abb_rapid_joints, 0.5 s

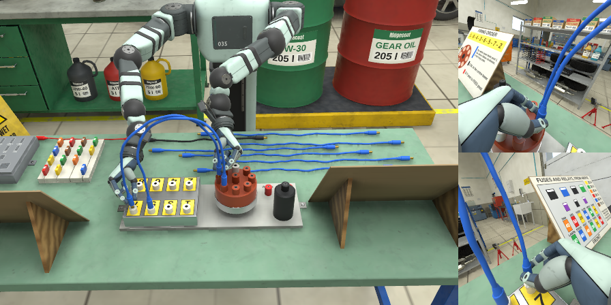R joints 86 31 73 52 14 27 3, 794 -282 97, 74 42 -52, 50 -86 2, 4, tips 14 27 104, 13 49 106, 6 38 53, -8 36 47. L joints 98 -13 63 42 52 35 48, 736 -42 149, 73 -44 -52, -50 -87 3, 3, tips 13 -29 105, 13 -52 105, 5 -38 52, -9 -37 47. Torso joints 695. Base. Camera 1554 -1 856, -78 -1 -63, 0 100 -2
T_ROB_R: MoveAbsJ [85.8,30.8,72.7,51.9,14.5,26.9,3.4], vmax, fine, tool0;
T_ROB_R: g_MoveTo 4.1;
T_ROB_R: Set_thumb [13.6,27.0,104.3];
T_ROB_R: Set_index [13.2,49.3,105.9];
T_ROB_R: Set_middle [5.5,38.1,52.9];
T_ROB_R: Set_ring [-8.2,35.9,46.9];
T_ROB_L: MoveAbsJ [97.6,-13.5,63.4,42.3,51.5,34.6,47.5], vmax, fine, tool0;
T_ROB_L: g_MoveTo 2.8;
T_ROB_L: Set_thumb [12.9,-29.3,104.7];
T_ROB_L: Set_index [12.9,-51.7,105.3];
T_ROB_L: Set_middle [5.1,-37.8,52.5];
T_ROB_L: Set_ring [-8.7,-36.6,46.8];
Set_torso [695.1];
Set_base [0.0,0.0,0.0];

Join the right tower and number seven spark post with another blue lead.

T_ROB_R: MoveAbsJ [85.6,28.9,70.8,50.5,14.1,28.9,1.9], vmax, fine, tool0;
T_ROB_R: g_MoveTo 0.0;
T_ROB_R: Set_thumb [13.7,42.2,99.3];
T_ROB_R: Set_index [15.3,33.4,99.9];
T_ROB_R: Set_middle [5.5,38.2,52.8];
T_ROB_R: Set_ring [-8.2,36.0,46.8];
T_ROB_L: MoveAbsJ [96.1,-14.4,60.6,42.8,49.9,38.7,48.3], vmax, fine, tool0;
T_ROB_L: g_MoveTo 0.0;
T_ROB_L: Set_thumb [13.8,-47.3,97.7];
T_ROB_L: Set_index [15.9,-34.4,98.2];
T_ROB_L: Set_middle [5.1,-37.9,52.5];
T_ROB_L: Set_ring [-8.6,-35.8,47.2];
Set_base [0.2,0.0,0.0];
